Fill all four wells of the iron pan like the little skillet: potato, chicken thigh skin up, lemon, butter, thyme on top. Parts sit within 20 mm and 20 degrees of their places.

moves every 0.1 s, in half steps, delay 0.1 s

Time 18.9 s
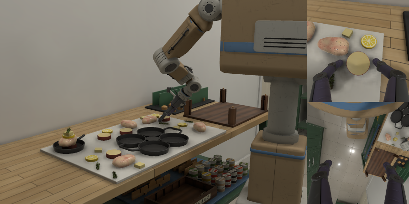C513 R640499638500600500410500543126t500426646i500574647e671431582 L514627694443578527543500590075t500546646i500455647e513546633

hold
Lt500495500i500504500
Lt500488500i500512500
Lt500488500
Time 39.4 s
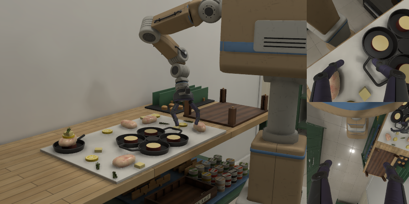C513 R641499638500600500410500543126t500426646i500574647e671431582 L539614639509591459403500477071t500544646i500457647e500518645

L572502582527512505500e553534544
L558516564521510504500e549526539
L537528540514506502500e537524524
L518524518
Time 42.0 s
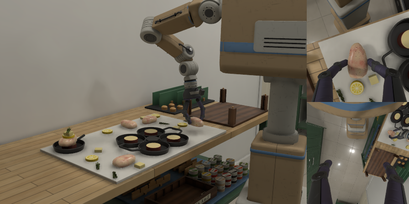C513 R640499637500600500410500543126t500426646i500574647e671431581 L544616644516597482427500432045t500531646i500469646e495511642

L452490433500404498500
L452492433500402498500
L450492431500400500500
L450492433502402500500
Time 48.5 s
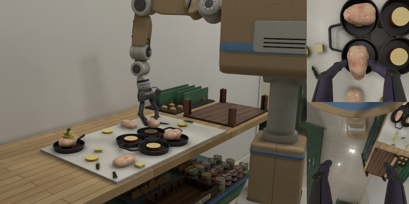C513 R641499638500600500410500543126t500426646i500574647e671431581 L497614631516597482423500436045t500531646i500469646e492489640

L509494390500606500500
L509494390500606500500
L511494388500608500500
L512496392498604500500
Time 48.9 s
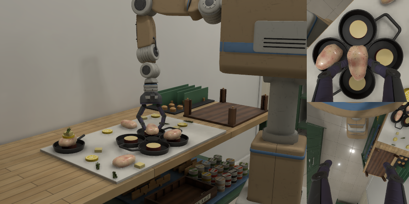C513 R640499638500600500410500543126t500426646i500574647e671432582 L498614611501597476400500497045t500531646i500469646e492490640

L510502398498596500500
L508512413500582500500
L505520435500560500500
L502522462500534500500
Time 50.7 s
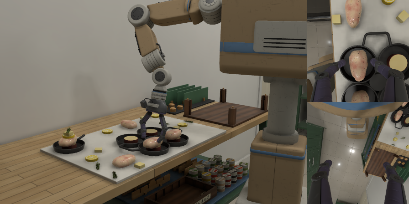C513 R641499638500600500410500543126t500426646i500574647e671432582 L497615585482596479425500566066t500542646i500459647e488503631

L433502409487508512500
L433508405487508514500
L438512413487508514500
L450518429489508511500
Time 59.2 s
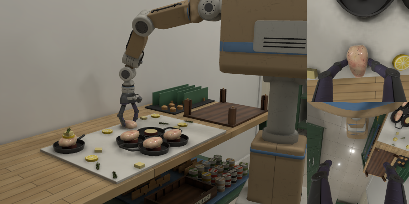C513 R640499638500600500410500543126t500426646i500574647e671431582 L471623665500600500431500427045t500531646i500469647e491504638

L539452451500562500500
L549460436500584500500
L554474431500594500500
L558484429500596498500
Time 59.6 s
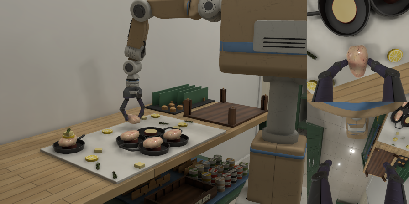C513 R641499637500600500410500543126t500426646i500574647e671431582 L478615655500600500406499466045t500530646i500469647e491490639

L558490427500598498500
L556494429500596498500
L553500432500592500500
L546510444500578500500
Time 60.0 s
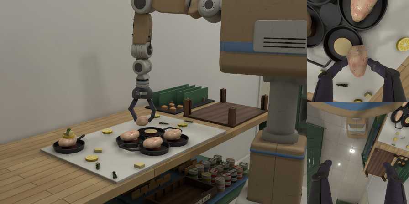C513 R640499638500600500410500543126t500426646i500574647e671431582 L490614641500600500406500534045t500530646i500469647e492487640

L535518456500560500500
L521522473500534498500
L509518487500514498500
L502512496
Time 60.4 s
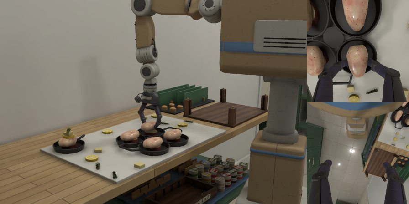C513 R641499638500600500410500543126t500426646i500574647e671431582 L496618633500600500424500565045t500530646i500469647e491491639

L502504498
L502500498
L502498498500500502500
hold
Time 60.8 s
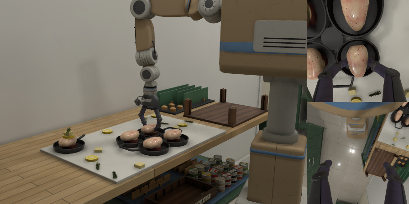C513 R641499638500600500410500543126t500426646i500574647e671431582 L496620633500600500425500566045t500530646i500469647e491493638

hold
Lt500496499i500507499
L500496498t500499500i500502500
L500494498t500501500i500499500
L502490498t500503500i500497500
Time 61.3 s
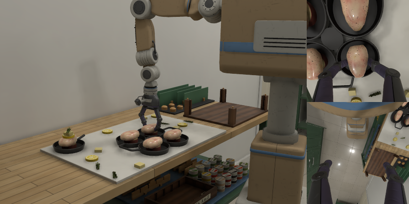C513 R640499638500600500410500543126t500426646i500574647e671431582 L496619633500600500425500566046t500531646i500468647e491493638

L502474500500502500500t500505500i500495500
L503456508498506502500t500509500i500492500
L506446534494524505500
L510448565493546509500i500496500
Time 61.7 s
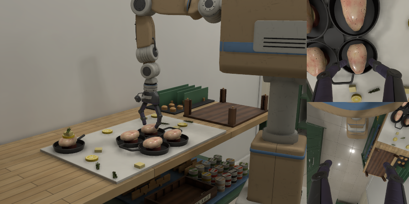C513 R640499638500600500410500543126t500426646i500574647e671431582 L497614635499600499427500569059t500538646i500463647e492486640

L511468593491566513500t500501500
L513492609490578517500
L513510613492580521500
L511516613497580523500
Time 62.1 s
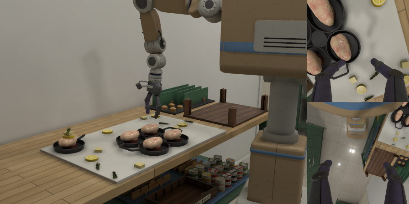C513 R641499638500600500410500543126t500426646i500574647e671431582 L498609655488599496468500595064t500541646i500460647e492491641

L513518609499580522500
L514520607501582524500
L514522607505582524500
L514524607508582521500
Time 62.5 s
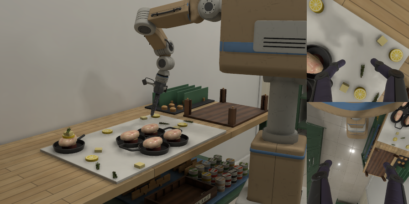C513 R640499638500600500409500543126t500426646i500574647e671431581 L500614679473596507525500597064t500540646i500460647e495514640

L512526607512582521500
L510528602514578518500
L507528580514562513500
L504528556513544509500
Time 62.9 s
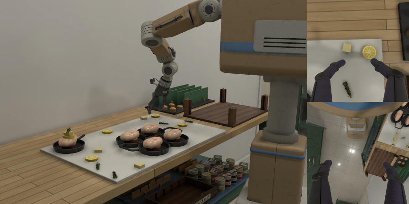C513 R641499638500600500410500543126t500426646i500574647e671431581 L502619702471591529572501569064t500540646i500460647e500522642

L503522530509524505500
L501512508504510502500
hold
hold
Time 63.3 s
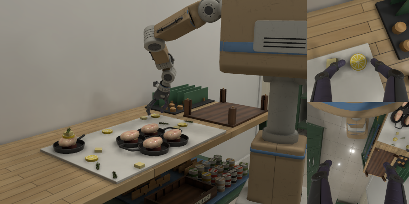C513 R640499638500600500410500543126t500426646i500574647e671431581 L503624708474589537582501557064t500540646i500460647e501524642

hold
L500508496t500494500i500506500
L500516496t500488500i500512500
L500512498t500488500i500512500
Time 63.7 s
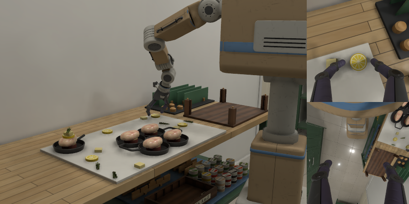C513 R641499638500600500410500543126t500426646i500574647e671431581 L502625708474589537582500557059t500538646i500463647e502526642

L502502498t500496500i500504500
Lt500496499i500507499
Lt500496499i500508498
Lt500495499
L501496494
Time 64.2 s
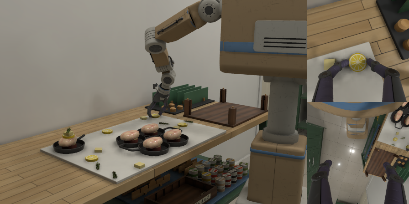C513 R640499638500600500410500543126t500426646i500574647e671431582 L502626708474589537582500557042t500529646i500470646e502526642

L501482488502498500500
L499468476502494502500
L498460450500484500500
L497460422500476500500
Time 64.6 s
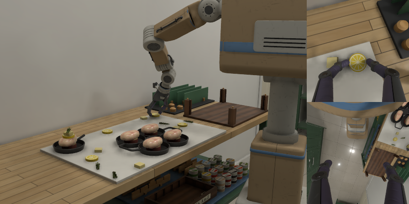C513 R640499638500600500410500543126t500426646i500574647e671431581 L502623705473589537580500559042t500529646i500471646e498521641

L495464400500470500500
L496470392500468500500
L495474386498466500500
L493476384498466500500
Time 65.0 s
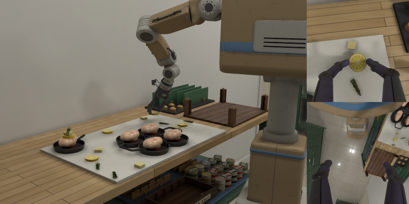C513 R640499637500600500410500543126t500426646i500574647e671431581 L501617687467589532569499573041t500529646i500471646e494513639

L493478386498466500500
L493478384498464500500
L493478384500464500500
L493478386500464500500
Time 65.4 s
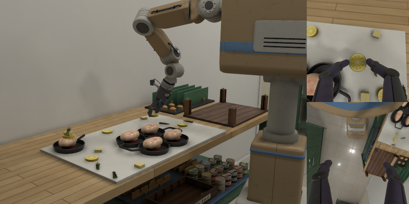C513 R641499638500600500410500543126t500426646i500574647e671431582 L500612661460589521546500589041t500529646i500471646e491505638

L494482392498468500500
L495488400498470502500
L495500418498474502500
L497512438500480500500
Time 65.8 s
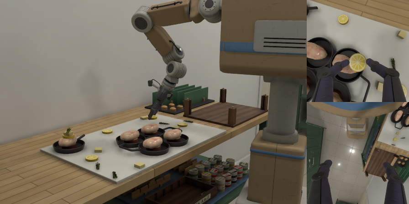C513 R641499637500600500410500543126t500426646i500574647e671431582 L498609640456589512526500597041t500529646i500471646e491505637

L498518464500490500500
L498518482498496500500
L502512496
L502506500
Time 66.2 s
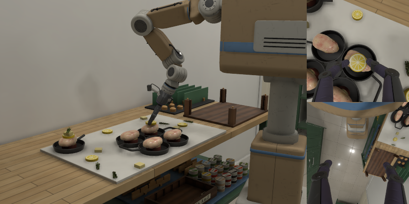C513 R640499638500600500410500543126t500426646i500574647e671431582 L497613633455589508519501598041t500529646i500471646e491508635

hold
hold
hold
hold
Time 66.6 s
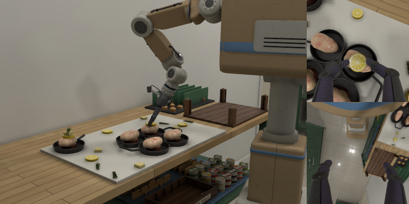C513 R640499638500600500410500543126t500426646i500574647e671431582 L497614633455589508519501598041t500529646i500471646e491509635

hold
L504498498
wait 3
L502496498t500498500i500503500
Lt500501500i500501500
L502494498t500502500i500498500
L500492498t500504500i500496500
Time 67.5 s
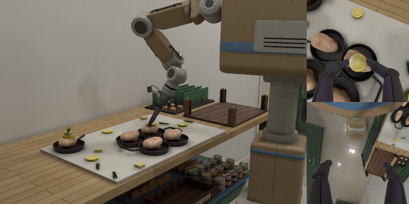C513 R640499638500600500410500543126t500426646i500574647e671431582 L498614633455589508519501598043t500530646i500470647e491509635

L488486501502496500500t500511500i500489500
L470482505502490500500i500491500
L445486510500482500500t500507500
L423494515500476500500t500502500
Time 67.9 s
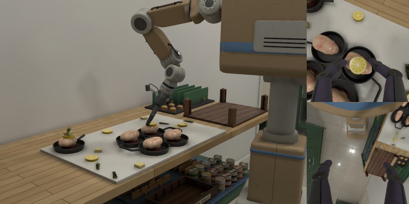C513 R641499638500600500410500543126t500426646i500574647e671431582 L493612635455589507514500599062t500540646i500462647e491502638

L406502521500470500500
L396506524500468500500
L392510525500466500500
L394512522500466500500
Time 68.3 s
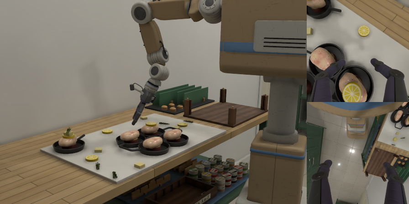C513 R640499638500600500410500543126t500426646i500574647e671431582 L473613639455589496493500600064t500541646i500461646e491495640

L396518522500468500500
L406524519500472500500
L429532514502478500500
L455536507502484502500
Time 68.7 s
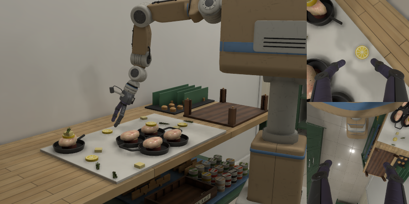C513 R640499638500600500410500543126t500426646i500574647e671431582 L452618644457589486471501596064t500541646i500461646e491504636

L480528500
L496514496
hold
hold
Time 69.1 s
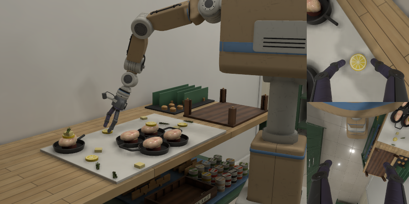C513 R640499638500600500410500543126t500426646i500574647e671431582 L448624644457589485466500594064t500541646i500461646e491511634

L502496498500500500500
hold
hold
L500506496t500494500i500506500
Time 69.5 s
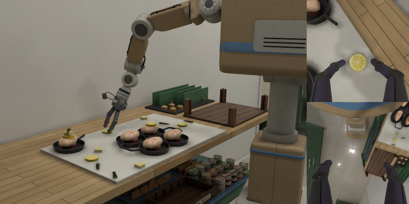C513 R640499638500600500410500543126t500426646i500574647e671431582 L448624644457589484466500594064t500541646i500461646e491511634

L500516496t500488500i500512500
Lt500488500i500512500
L502502498t500496500i500504500
Lt500495499i500506499
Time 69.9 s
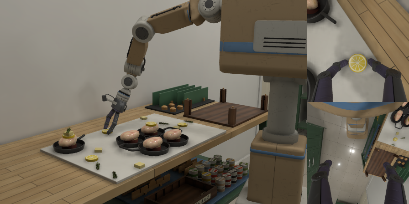C513 R641499638500600500410500543126t500426646i500574647e671431582 L448626644457589484466500594044t500531646i500470647e492514634

Li500506499
Lt500495499i500507499
L504496496
L507484491500496500500
L512470484500492500500
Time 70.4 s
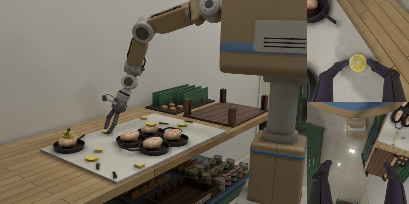C513 R640499638500600500410500543126t500426646i500574647e671431582 L448626644457589484466500594042t500530646i500471646e491513634

L525458469500480500500
L541454453500470500500
L555456437500458500500
L562458426500452500500
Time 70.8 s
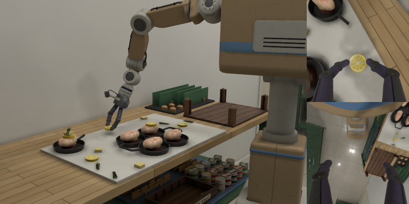C513 R641499638500600500410500543126t500426646i500574647e671431582 L454619637460589478451500587042t500529646i500471646e491502637

L564462422500448500500
L565466422500448498500
L560472427498452498500
L554480431498456498500
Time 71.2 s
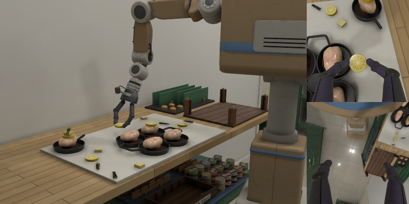C513 R641499638500600500410500543126t500426646i500574647e671431582 L466613624469589467427499568042t500529646i500471646e491495640

L546494442500462500500
L537506455500472498500
L521514473500484498500
L509514487
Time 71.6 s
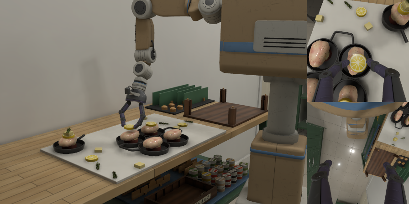C513 R641499638500600500410500543126t500426646i500574647e671431582 L476611612479589460411500546042t500529646i500471646e492493640

L502510496500498500500
L502506498
hold
hold
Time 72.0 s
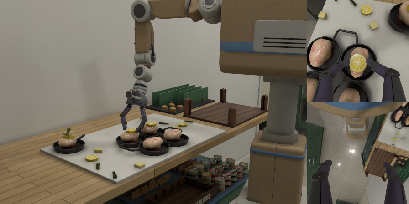C513 R640499638500600500410500543126t500426646i500574647e671431582 L477614611481589459410500543042t500529646i500471646e491496639

hold
Lt500498500i500503500
L502496498t500501500i500500501
L502494498t500502500i500498500
L500492496t500504500i500496500
L490486485t500510500i500489499
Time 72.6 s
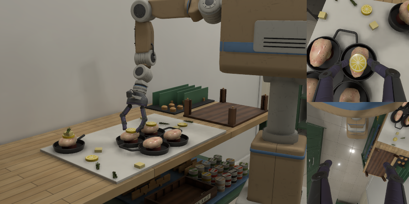C513 R640499638500600500410500543126t500426646i500574647e671431582 L477614611480589459410500543045t500531646i500470647e491495639

L480484470i500491500
L462490446
L447502428
L436510413
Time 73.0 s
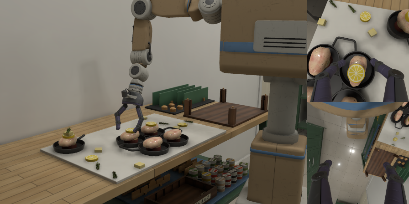C513 R641499638500600500410500543126t500426646i500574647e671431582 L470613602480589459410500543063t500540646i500461647e491495639

L431514405i500499500
L430516403
L433516405
L433518405
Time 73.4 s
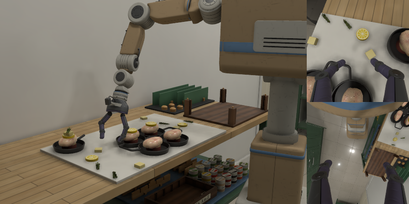C513 R640499637500600500410500543126t500426646i500574647e671431582 L455617582481589459410501543064t500540646i500460647e488504630

L436520413500500502500
L447526428
L464526450
L480520470
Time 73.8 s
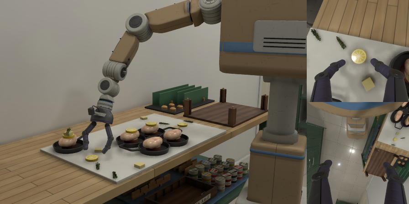C513 R640499637500600500410500543126t500426646i500574647e671431582 L444622568481589458410501543064t500540646i500460647e487515617

L495510489
hold
hold
hold
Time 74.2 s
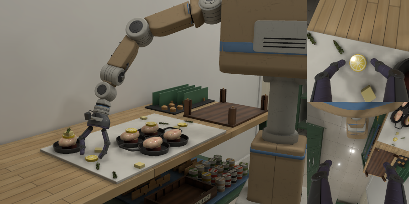C513 R640499637500600500410500543126t500426646i500574647e671431582 L443624566480589459410500543064t500540646i500460647e487517615

hold
L502508500t500494500i500506500
L502516500t500488500i500512500
L502514500t500488500i500512500
Lt500496500i500504500
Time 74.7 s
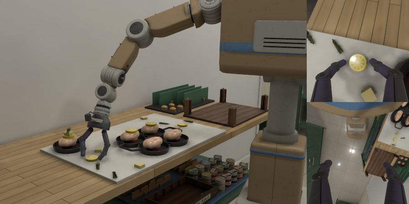C513 R640499637500600500410500543126t500426646i500574647e671431582 L443626566480589458410500543049t500533646i500467647e488519614

Lt500496499i500507499
L502500500502498500500t500496499i500508498
hold
L504496500t500496499i500507499
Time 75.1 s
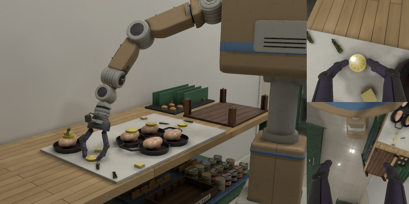C513 R640499637500600500410500543126t500426646i500574647e671431582 L443626567481589458409500542043t500529646i500470646e488519613

L510484501500498500500
L521468506500494500500t500496499
L544458517500482500500
L570458528500472500500
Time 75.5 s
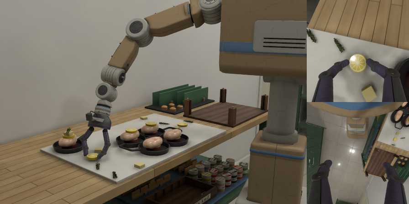C513 R640499637500600500410500543126t500426646i500574647e671431582 L445624567481589458409500541042t500529646i500471646e487516616

L586462534500466500500
L597466539500462500500
L601472541500460498500
L603474540500458498500
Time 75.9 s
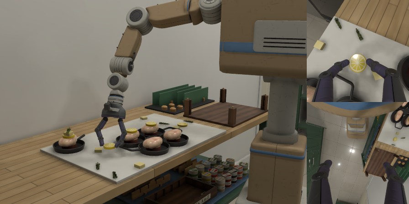C513 R641499638500600500410500543126t500426646i500574647e671431582 L464616576492589455401499516041t500529646i500471646e488503630

L603474538500458498500
L601476539500458498500
L597480537500460498500
L586486532500466498500
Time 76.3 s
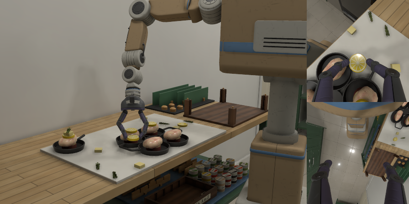C513 R641499638500600500410500543126t500426646i500574647e671431582 L485611584506589455401499487041t500529646i500471646e490496637

L573498526500472498500
L557510520500476498500
L531516510500486500500
L515518504
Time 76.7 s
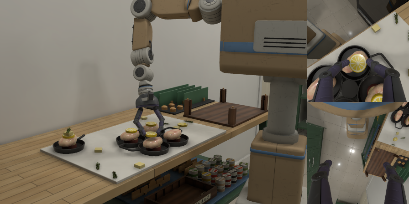C513 R641499638500600500410500543126t500426646i500574647e671431582 L499612590515589457405500468041t500529646i500471646e490496638

L504512498
L502506496
hold
L500498498
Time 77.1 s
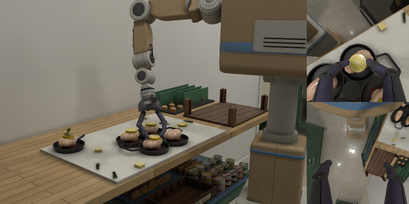C513 R640499638500600500410500543126t500426646i500574647e671431582 L500614590515589457406500467041t500529646i500471646e490497637

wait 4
Lt500498500i500503500
L502496498t500501500i500501500
L502494498t500502500i500498500
L502490498t500504500i500496500
